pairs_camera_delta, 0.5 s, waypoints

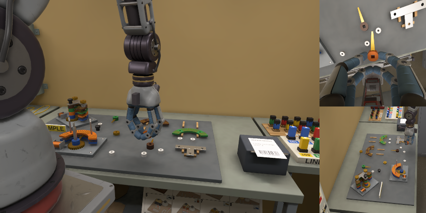R -46 82 656, 0 95 30, 91 13 -40, 20, tips 19 -17 147, 18 19 147, -18 6 142, -18 -6 143. Base. Camera 388, 1 -95 -31

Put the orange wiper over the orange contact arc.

position x=-181 y=-44 z=+34 rotation rx=+0.3 ry=-12.3 rz=-3.7 grip=-15 thumb thumb_x=+0 thumb_y=+12 thumb_z=-4 index index_x=+0 index_y=-18 index_z=-6 middle middle_x=+0 middle_y=-5 middle_z=-2 ring ring_x=+0 ring_y=+5 ring_z=-2 | base forward=+0 left=+0 turn_left=+0.0
